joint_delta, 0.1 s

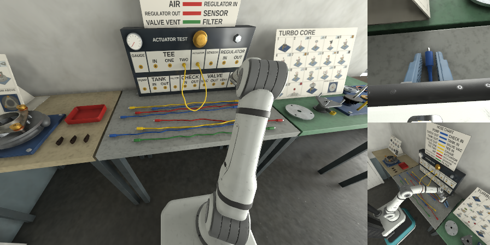R joints 24 31 86 -56 56 96, 596 -400 857, 0 -75 -66, -100 0 0, 23. Torso joints 243. Base. Camera 5 139 1278, 72 -10 -69, -14 -99 0

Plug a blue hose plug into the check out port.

R500500499500500499477 B500500500
